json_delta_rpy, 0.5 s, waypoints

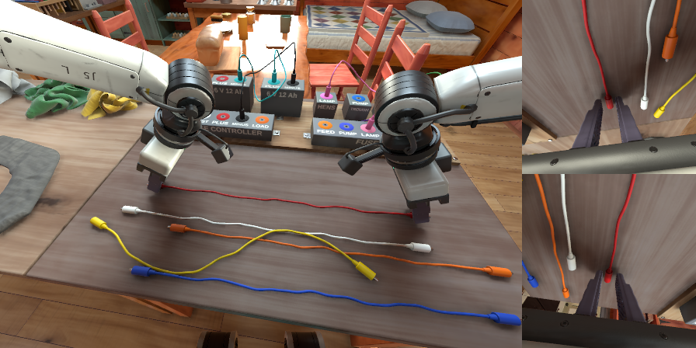R 363 -312 26, -7 -53 -85, 99 -12 0, 25. L 438 231 26, 9 52 -85, -98 17 0, 25. Base. Head 0 49. Camera 148 0 378, 66 0 -75, 0 -100 0

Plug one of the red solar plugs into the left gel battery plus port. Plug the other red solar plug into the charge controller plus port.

{"right": {"position": {"x": -1.3, "y": -7.3, "z": -11.5}, "rotation": {"roll": 0.0, "pitch": 0.0, "yaw": 0.3}}, "left": {"position": {"x": 1.4, "y": 7.6, "z": -11.1}, "rotation": {"roll": -0.1, "pitch": -0.1, "yaw": 0.0}}, "base": {"forward": 0.0, "left": -0.1, "turn_left": 0.0}}
